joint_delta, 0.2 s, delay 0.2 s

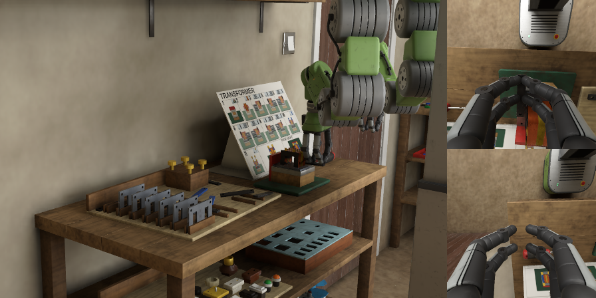R joints 51 -19 71 64 71 -160 -70, 326 -502 137, 0 0 -100, 1 100 0, 14, tips 18 -15 146, 18 15 146, -18 15 147, -18 -15 147. L joints -51 -12 71 45 50 -129 8, 344 -157 85, -3 -6 -100, 0 100 -6, 0, tips 18 7 145, 18 -9 146, -18 -9 146, -18 9 146. Torso joints 779. Base. Camera -511 1512 536, 57 -79 -22, -81 -59 2

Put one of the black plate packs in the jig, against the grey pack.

R500500500500500500500501t500500500i500501500m500500500r500500500 L500497497504497505497500t500481489i500529483m500528483r500472482 B500500500
